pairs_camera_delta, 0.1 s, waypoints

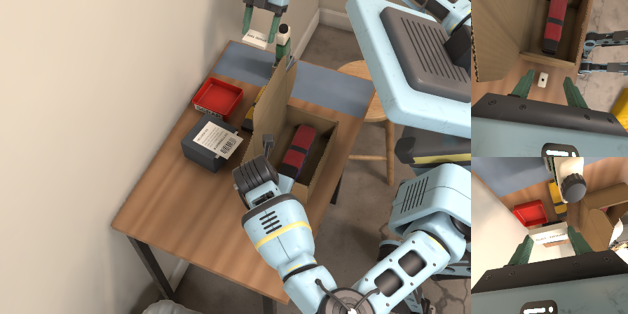R 62 -335 1375, -20 86 48, 87 38 -32, 68. L 93 63 1190, 26 11 96, 90 33 -28, 58. Base. Camera 1944, -7 -54 -84

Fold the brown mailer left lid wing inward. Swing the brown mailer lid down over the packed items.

R: position x=+57 y=+27 z=-70 rotation rx=+0.0 ry=+1.0 rz=+0.8 grip=-10 | L: position x=-82 y=+4 z=-31 rotation rx=+5.0 ry=+2.2 rz=-1.2 | base forward=+0 left=+0 turn_left=+0.0
